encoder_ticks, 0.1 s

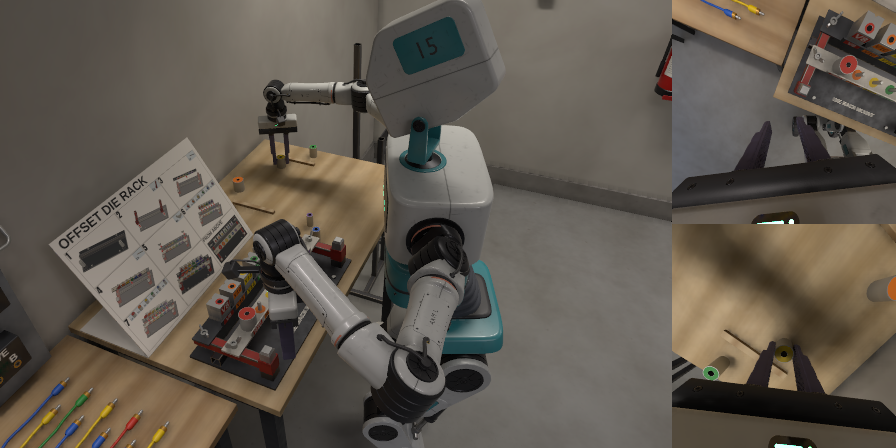R joints 86 65 -89 56 -90 86 -109, 490 -582 27, 0 0 -100, 99 17 0, 32. L joints 127 76 -103 122 -70 104 -122, 336 335 192, 0 0 -100, 18 -98 0, 47. Torso joints 312. Base. Camera 198 962 1004, 5 -77 -63, -100 -5 -1
3022,2789,1031,2683,1029,3029,807,32,3490,2911,877,3438,1252,3234,662,47,312,0,0,2048

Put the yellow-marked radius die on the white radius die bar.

3022,2789,1031,2683,1029,3029,807,1,3490,2911,877,3438,1253,3234,662,47,312,0,0,2048
